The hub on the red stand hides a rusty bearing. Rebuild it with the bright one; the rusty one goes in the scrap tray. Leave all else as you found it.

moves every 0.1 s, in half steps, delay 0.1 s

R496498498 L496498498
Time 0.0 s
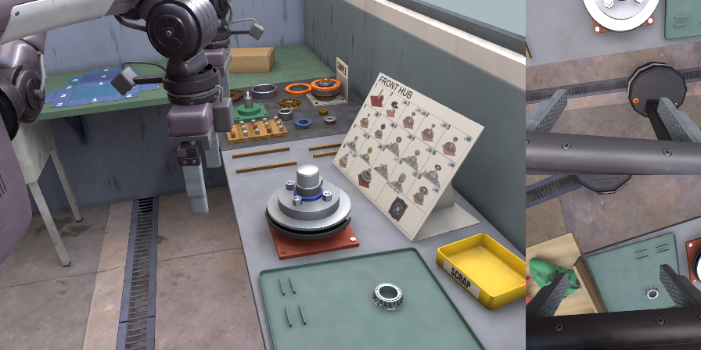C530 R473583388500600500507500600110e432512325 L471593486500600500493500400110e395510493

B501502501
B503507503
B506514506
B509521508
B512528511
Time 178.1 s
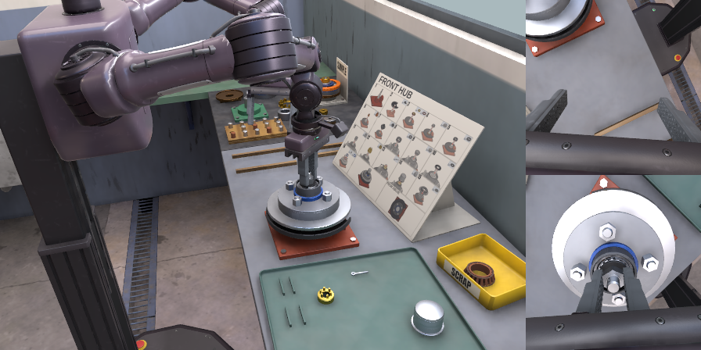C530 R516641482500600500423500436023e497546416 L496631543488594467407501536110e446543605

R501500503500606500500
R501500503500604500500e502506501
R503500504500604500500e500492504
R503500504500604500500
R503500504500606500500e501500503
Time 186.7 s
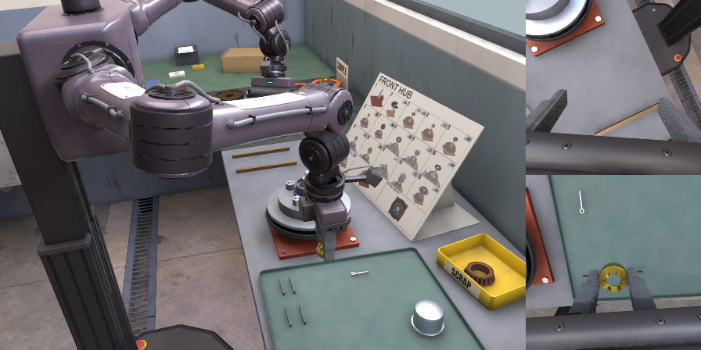C530 R518640424501600500516500401033e469554375 L496631543488594467407501536110e446543605

R500430554e517438524
R501452574e532444539
R500474589e541460548
R500492597e546474555
R500498598e544470563
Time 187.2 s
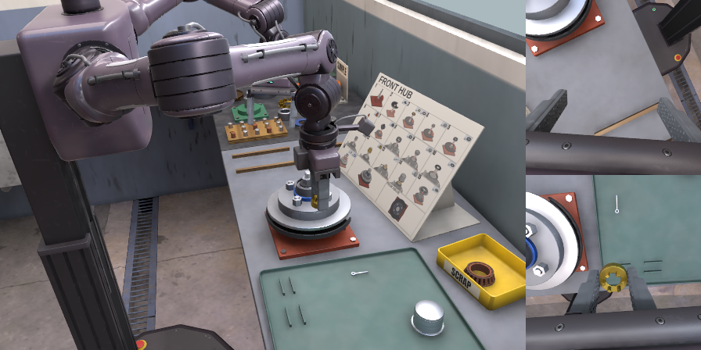C530 R517628446500600499516499401033e479541387 L496632543488594467407501535110e446543605

R499500600e541462570
R498498597
R498498597
R500500594
R501502579
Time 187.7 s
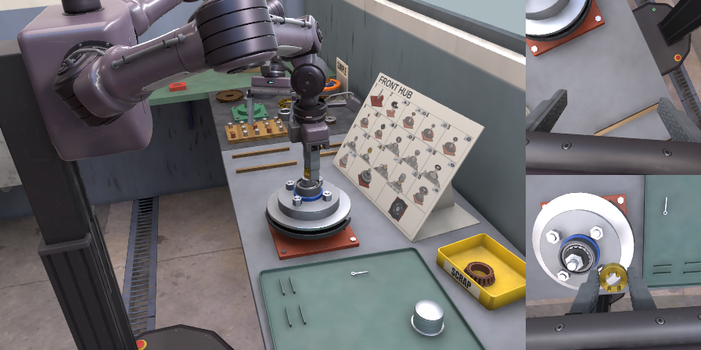C530 R516628471500600499516499401033e489536404 L496631543488594467407501536110e446543605

R501504561
R501512534
R502518514
R503514504e503500508
Re500496504
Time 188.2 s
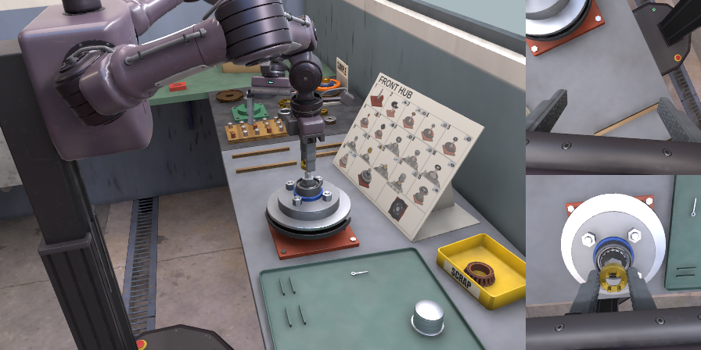C530 R516632483500600500516500401033e494537417 L496631543488594467407501536110e446543605

hold
hold
R504504497
R502512496502502501500
R502516496
R504520497500500500500
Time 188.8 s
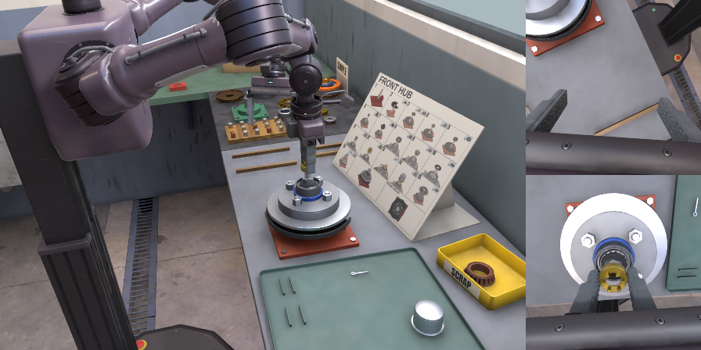C530 R516633482500600501516501401033e495538416 L496631543488594467407501536110e446543605

R504522497
R503522499
R503520499
R503520499
R503512499
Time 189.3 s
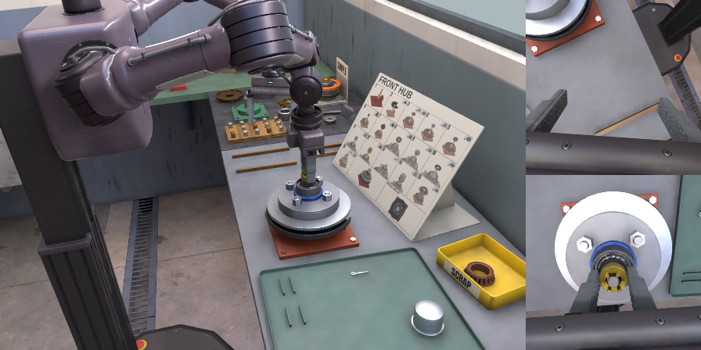C530 R516639482500600500516500401033e496542417 L496631543488594467407501536110e446543605

hold
hold
R503500499500500500513
hold
hold
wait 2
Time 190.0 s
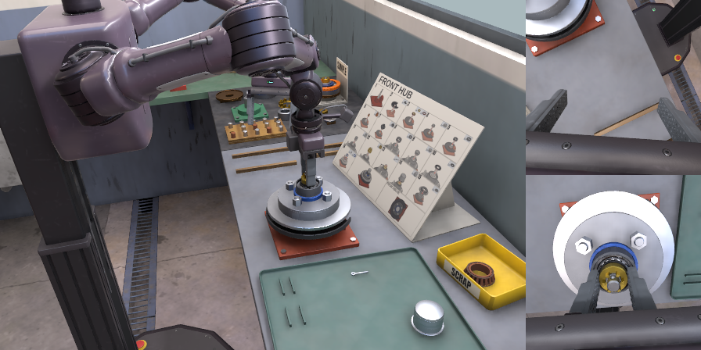C530 R516640483500600500516500401037e496542418 L496631543488594467407501536110e446543604

hold
R502490496
R502472496
R504458496500500500478
R506452492e488468494
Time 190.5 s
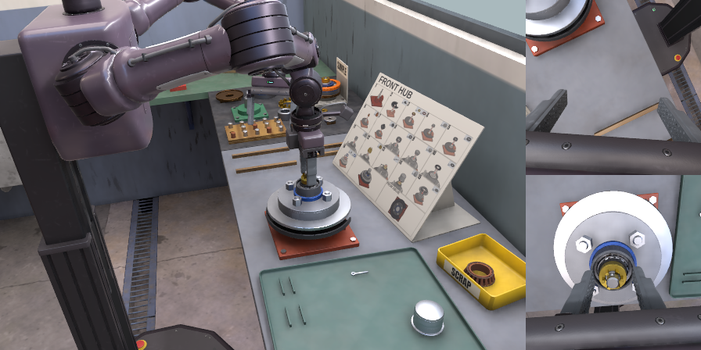C530 R516636482500600500516500401046e495539416 L496631543488594467407501536110e446543604

R512466477
R520490456
R528510436501502503500
R536520420
R541526411500502500500
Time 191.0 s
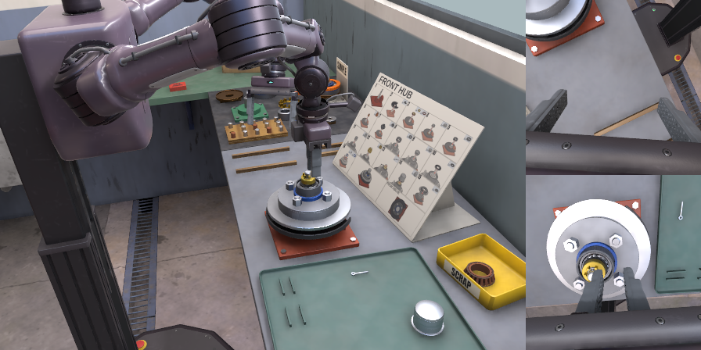C530 R520632471500600500515500401024e491538407 L496631543488594467407501535110e446543604

R542526409
R540530408e480512456
R539536410500502500500e480510461
R535548421e488530467
R529568438500502500500e496548473
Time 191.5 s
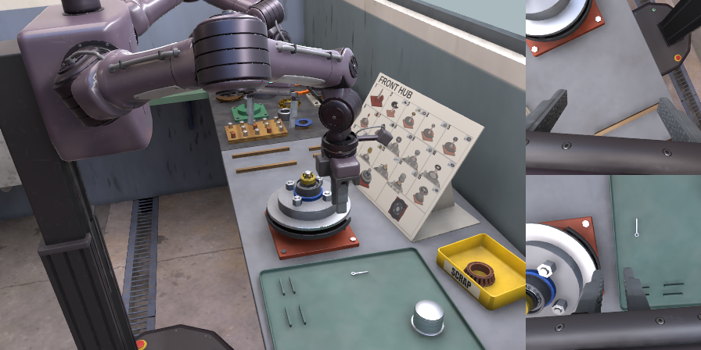C530 R530640449500600501514501401024e487542397 L496631543488594467407501536110e446543605

R520584456e503554486
R511584479498502499500e505552494
R505572494
R504550500
R503530499
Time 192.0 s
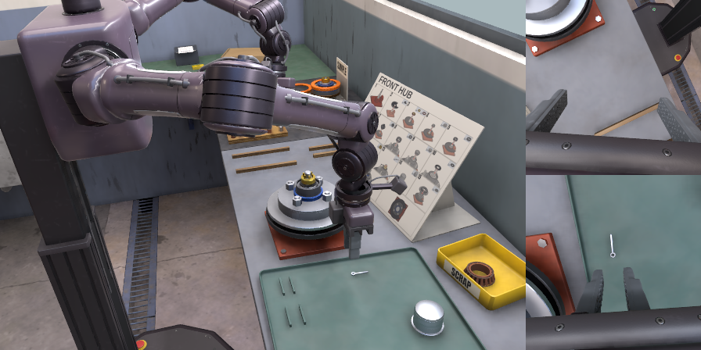C530 R534661439500600500512500401024e488555395 L496632543488594467407501535110e446543605

hold
hold
hold
hold
R503516499
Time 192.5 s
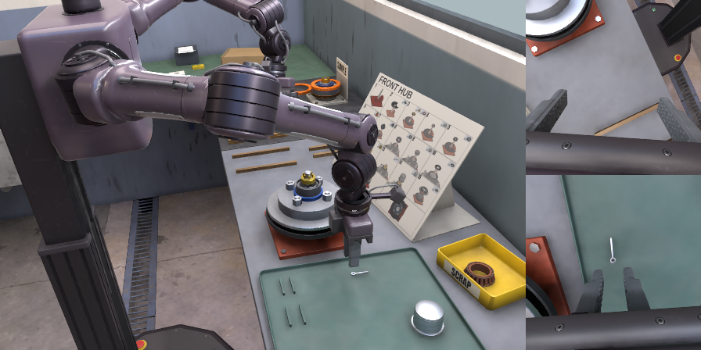C530 R534665439500600500512500401024e489557395 L496631543488594467407501536110e446543605

R503532499
R504536497
R504534500
R503530499
R503524499
